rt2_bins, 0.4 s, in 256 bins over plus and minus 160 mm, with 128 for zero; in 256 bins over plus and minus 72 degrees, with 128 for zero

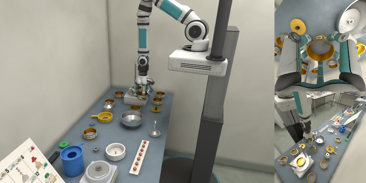R 385 -16 164, 0 1 -100, 99 15 1, 74, tips 0 -45 147, 43 -14 146, 27 37 146, -26 36 146, -42 -14 146. Base. Camera -49 1170 749, 34 -85 -41, -93 -38 1

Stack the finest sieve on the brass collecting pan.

0 123 53 130 128 128 128 160 128 128 128 128 128 128 128 128 128 128 128 128 128 128 128 128 128 128
